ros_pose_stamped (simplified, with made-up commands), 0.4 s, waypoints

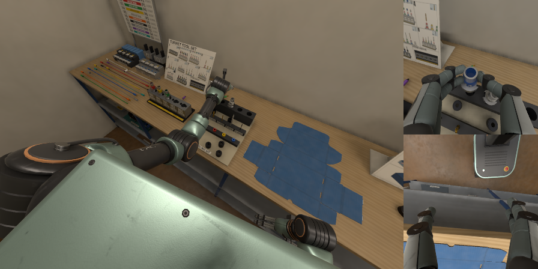R 227 -259 47, 1 0 -100, 1 100 0, 126, tips 0 -75 146, 12 74 147, -12 74 147. L 803 189 219, 81 11 -57, 14 -99 0, 19, tips 0 18 145, 12 -16 146, -12 -19 147. Base. Head 24 57. Camera 118 28 737, 50 23 -84, 41 -91 0
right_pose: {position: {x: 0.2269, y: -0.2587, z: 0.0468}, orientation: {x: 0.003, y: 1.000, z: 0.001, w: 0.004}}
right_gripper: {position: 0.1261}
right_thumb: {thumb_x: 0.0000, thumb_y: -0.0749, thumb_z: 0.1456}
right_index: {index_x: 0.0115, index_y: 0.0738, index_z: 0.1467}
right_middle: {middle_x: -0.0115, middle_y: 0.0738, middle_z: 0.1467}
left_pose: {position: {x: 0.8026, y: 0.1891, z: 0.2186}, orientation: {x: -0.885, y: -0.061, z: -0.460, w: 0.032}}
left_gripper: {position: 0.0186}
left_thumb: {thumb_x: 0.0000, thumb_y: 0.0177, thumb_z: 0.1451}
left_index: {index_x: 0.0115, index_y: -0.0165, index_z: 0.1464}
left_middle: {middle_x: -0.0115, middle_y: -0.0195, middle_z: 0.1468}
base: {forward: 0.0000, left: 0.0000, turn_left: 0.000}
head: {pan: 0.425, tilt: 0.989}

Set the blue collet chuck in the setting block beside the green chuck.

right_pose: {position: {x: 0.2263, y: -0.2583, z: 0.0470}, orientation: {x: 0.003, y: 1.000, z: 0.000, w: 0.005}}
right_index: {index_x: 0.0115, index_y: 0.0736, index_z: 0.1468}
right_middle: {middle_x: -0.0115, middle_y: 0.0736, middle_z: 0.1468}
left_pose: {position: {x: 0.7408, y: 0.3281, z: 0.2279}, orientation: {x: -0.884, y: -0.061, z: -0.461, w: 0.032}}
left_gripper: {position: 0.0040}
left_thumb: {thumb_x: 0.0000, thumb_y: 0.0017, thumb_z: 0.1388}
left_index: {index_x: 0.0115, index_y: -0.0049, index_z: 0.1420}
left_middle: {middle_x: -0.0115, middle_y: -0.0053, middle_z: 0.1422}
head: {pan: 0.423, tilt: 0.989}
